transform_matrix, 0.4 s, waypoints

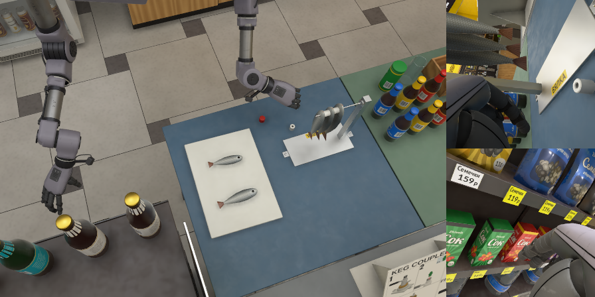R 525 -172 45, 21 -1 -98, 89 -40 20, 96, tips 15 -12 123, 26 105 124, 5 106 125, -16 106 122, -40 102 103. L 104 633 93, -39 60 -70, -69 -69 -21, 22, tips 15 -21 124, 23 -71 126, 5 -44 74, -11 -40 66, -27 -38 60. Base. Camera 913 346 1340, -42 1 -91, -4 100 3
right matrix: 0.393 0.895 0.213 0.525 0.916 -0.401 -0.007 -0.172 0.079 0.197 -0.977 0.045; gripper: 0.096; thumb: 0.015 -0.012 0.123; index: 0.026 0.105 0.124; middle: 0.005 0.106 0.125; ring: -0.016 0.106 0.122; little: -0.040 0.102 0.103
left matrix: 0.612 -0.690 -0.386 0.104 -0.407 -0.693 0.595 0.633 -0.678 -0.208 -0.705 0.093; gripper: 0.022; thumb: 0.015 -0.021 0.124; index: 0.023 -0.071 0.126; middle: 0.005 -0.044 0.074; ring: -0.011 -0.040 0.066; little: -0.027 -0.038 0.060
base: 0.000 0.000 0.000

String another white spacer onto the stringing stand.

right matrix: 0.393 0.894 0.213 0.525 0.916 -0.401 -0.008 -0.173 0.079 0.199 -0.977 0.045
left matrix: 0.704 -0.623 -0.340 0.085 -0.472 -0.769 0.431 0.656 -0.530 -0.143 -0.836 0.060; index: 0.022 -0.072 0.125; middle: 0.005 -0.043 0.074
